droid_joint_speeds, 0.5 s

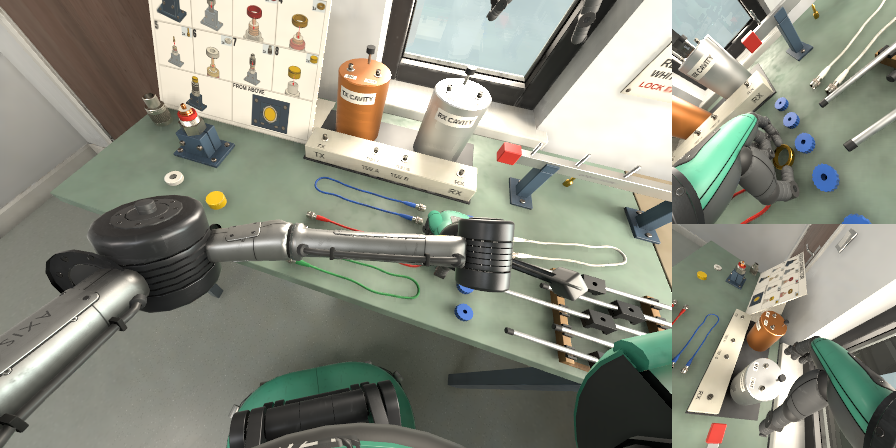R joints 129 71 -93 79 116 -80 -34, 562 -379 282, 1 1 -100, 70 71 1, 96, tips 15 -12 123, 21 106 124, 4 106 125, -13 107 122, -28 104 102. L joints 77 -12 -92 94 28 -83 73, 346 -264 -3, 0 0 -100, -84 55 0, 18, tips 17 -23 106, 17 -68 108, 6 -44 71, -10 -40 63, -21 -40 56. Torso joints 155. Base. Camera 182 -15 420, 52 -13 -84, -17 -98 4

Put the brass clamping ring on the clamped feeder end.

[0.00, 0.00, 0.00, 0.00, 0.00, 0.00, 0.00, 0.00, 0.000, 0.000, 0.000, 0.000, 0.000, 0.000, 0.000, 0.000, 0.000, 0.000, 0.000, 0.000, 0.000, 0.000, 0.000, 0.09, -0.02, 0.17, 0.09, 0.11, -0.15, -0.09, 0.97, 0.001, 0.001, 0.001, 0.000, -0.001, 0.000, 0.000, 0.000, -0.010, 0.000, 0.000, -0.008, 0.000, -0.002, -0.005, 0.000, 0.000, 0.000, 0.000]
